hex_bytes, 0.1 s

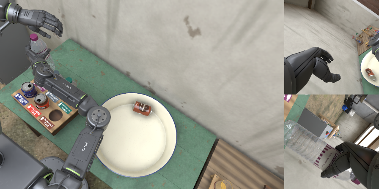R -345 802 657, 16 17 97, -99 8 15, 58, tips 13 3 106, 17 74 107, 3 71 106, -11 71 103, -24 75 92. L -221 578 547, 61 79 11, -79 58 20, 45, tips 13 -10 104, 17 -69 105, 3 -68 105, -10 -68 102, -23 -70 92. Base. Camera 1119, 16 86 49, 98 -18 0

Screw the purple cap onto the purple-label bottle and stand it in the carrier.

8E580A82A800800800798800800800800800800800800800800800800800800800800800800800800800704800800800800800800800800800800800800800800800800800800
